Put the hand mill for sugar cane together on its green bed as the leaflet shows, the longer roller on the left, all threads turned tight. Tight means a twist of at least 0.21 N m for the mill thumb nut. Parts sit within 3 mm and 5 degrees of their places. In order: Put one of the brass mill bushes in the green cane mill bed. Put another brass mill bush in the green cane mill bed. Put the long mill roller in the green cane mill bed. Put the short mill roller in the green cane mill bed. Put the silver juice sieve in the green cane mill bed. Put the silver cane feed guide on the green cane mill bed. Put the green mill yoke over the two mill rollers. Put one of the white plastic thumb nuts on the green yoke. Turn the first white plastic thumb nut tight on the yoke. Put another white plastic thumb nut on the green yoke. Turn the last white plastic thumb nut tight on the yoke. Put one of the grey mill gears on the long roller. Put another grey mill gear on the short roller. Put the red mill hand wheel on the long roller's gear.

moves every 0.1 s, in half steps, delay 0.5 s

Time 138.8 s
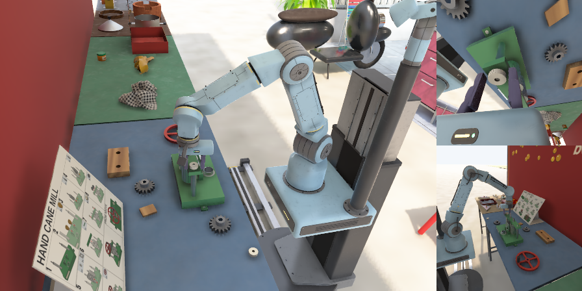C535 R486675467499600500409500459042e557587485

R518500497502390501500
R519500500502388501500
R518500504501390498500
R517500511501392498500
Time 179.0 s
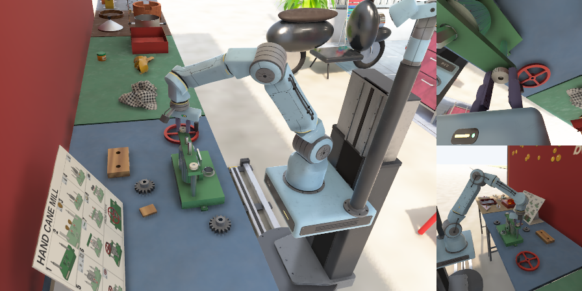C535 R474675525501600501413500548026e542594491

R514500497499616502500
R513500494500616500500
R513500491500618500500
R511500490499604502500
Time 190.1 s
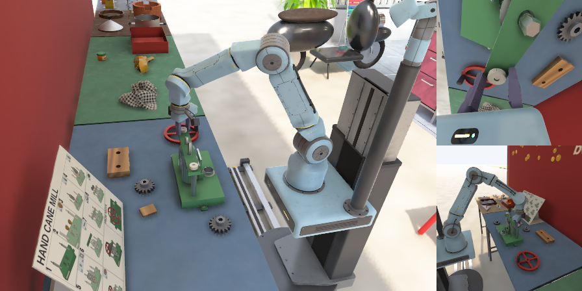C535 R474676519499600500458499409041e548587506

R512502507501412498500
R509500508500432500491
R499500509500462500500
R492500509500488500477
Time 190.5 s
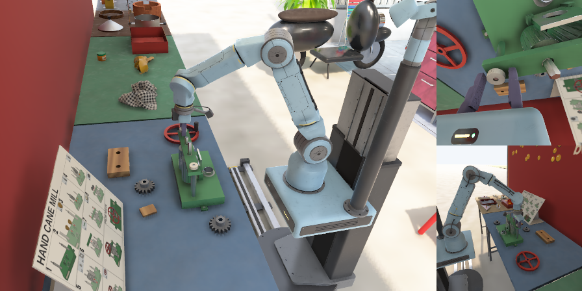C535 R478675519499600499539500408041e551585512

R492500505
hold
hold
R501500498500504500500
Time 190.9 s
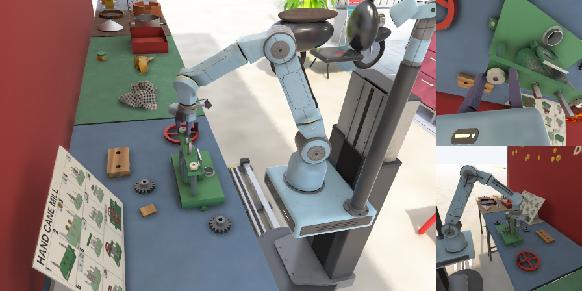C535 R481675521500600499584500446035e552585516

R500500496500522500500
R499500494500548500500e497500482
R495500492499574502500
R493500493499596502500
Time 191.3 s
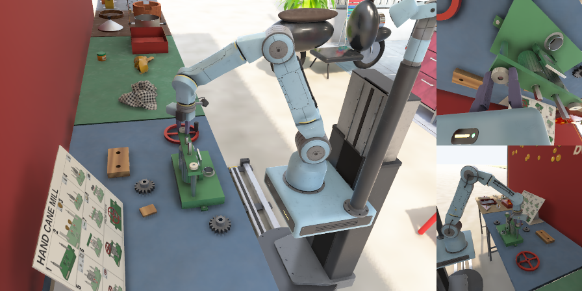C535 R479675522500600499585500447026e551585516

R490500494499606502500
R489500495500610500500
R488500500499614502500
R489500503497614501500
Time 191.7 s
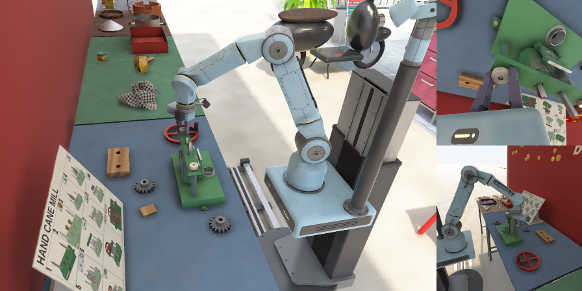C535 R478675521499600499564500423026e550585513

R491500504497612501500
R491500506497614501500
R493500507497616501500e486514463
R495500511497616501500
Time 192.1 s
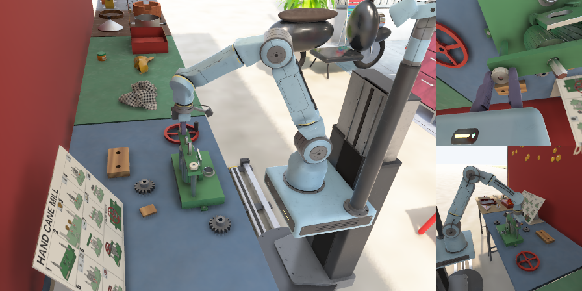C535 R476676520499600500500500400026e548587508

R498500511497616501500
R500500512497618501500
R503500511499616502500
R505500510499616502500
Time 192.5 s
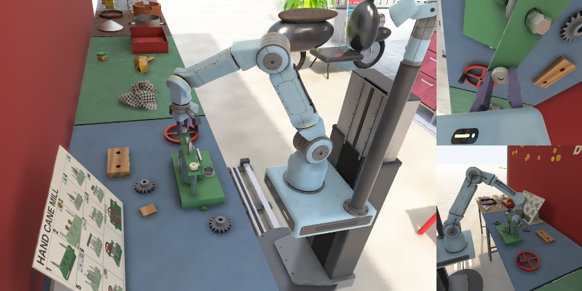C535 R474676522499600501424500434026e545589501

R508500510498618503500
R509498508498614503500
R511498505499616502500
R512498503499614502500e486532447
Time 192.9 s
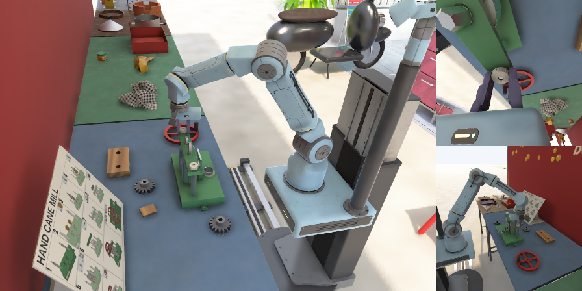C535 R473676524501600502401500515026e542593493

R512498500499602502500e487532449
R510498499500580500500
R508498498500560500500
R507498497502550501500
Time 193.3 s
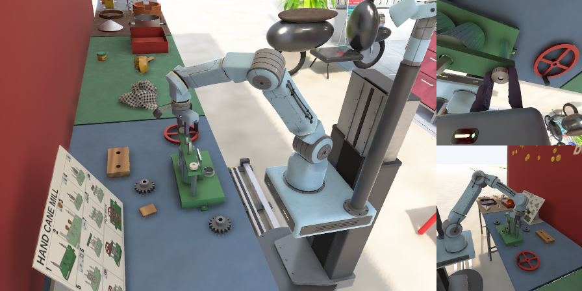C535 R475676527502600501448500585026e539597485

R505498496500544500500
R505498496500544500500
R505500496499544502500
R505500496499544502500
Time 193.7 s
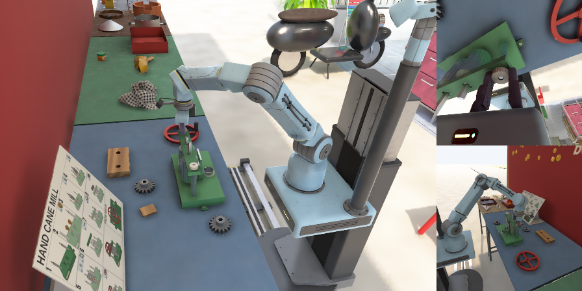C535 R477676527502600500513500599026e537603476

R502500497500534500500
R501498498500518500500
hold
hold
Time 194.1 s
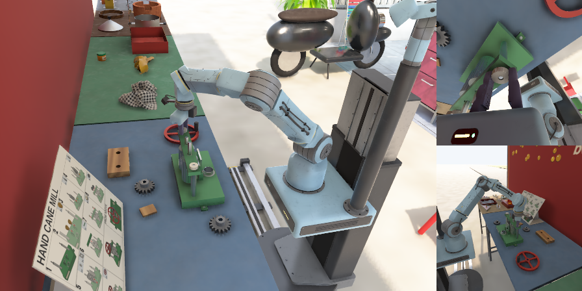C535 R478676527502600500544499590026e535607472

R501500498500502500510
hold
hold
hold
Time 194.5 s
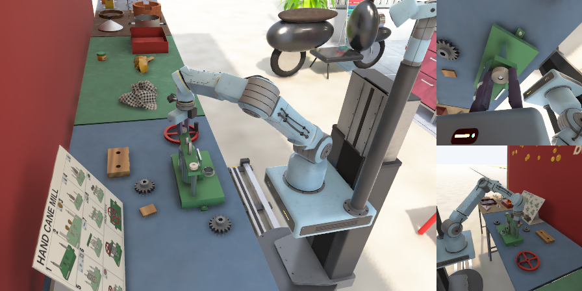C535 R479676526501600500560500580027e535609470

hold
R502498501498500499500
R503498502
hold
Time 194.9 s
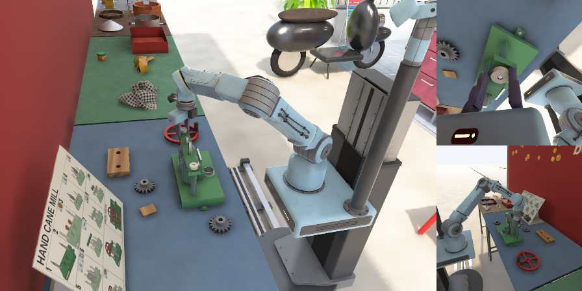C535 R479676526501600500561499579037e535609469

hold
hold
R499492502
R500484500
R503470495502496501500
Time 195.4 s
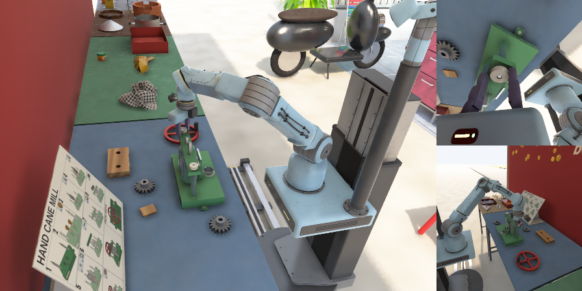C535 R479676527501600499561500579037e535609470

R505460484501490503509
R513452468502480504500
R519454451506470506500
R527458430506458509500
R532466419505450510500
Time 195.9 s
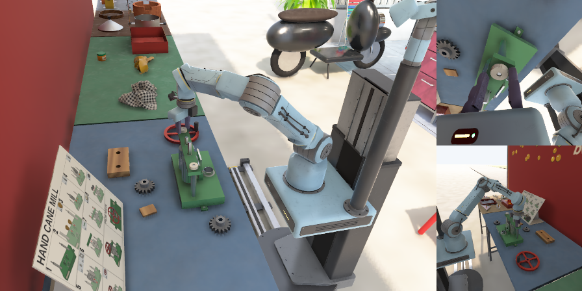C535 R479672526501600500560500580037e536607470

R534474412504446512500
R533484410501446513500
R533498410501446513500
R534510408500444514500e585470504
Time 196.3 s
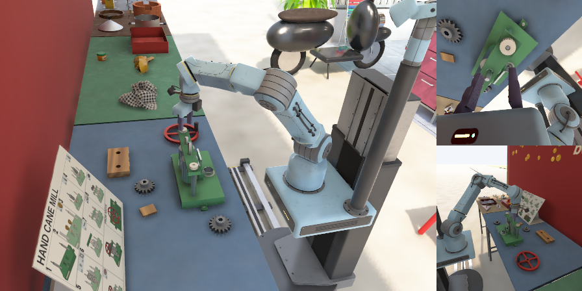C535 R484661514495600503536499593046e550599466

R532524407499446513500e572474512
R534532408497448512500
R533538410495448511500
R533544414494448510500
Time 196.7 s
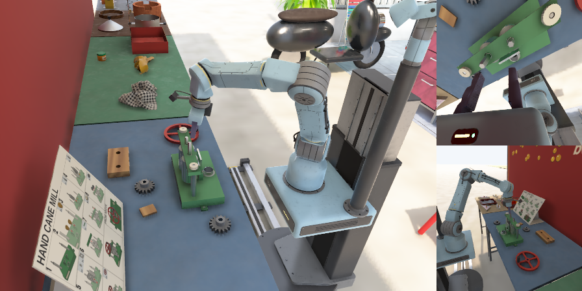C535 R492659494484599500496499600046e571592463

R531552420494452510500
R528558425494458510500
R526568432493462507500
R524576439494464506500
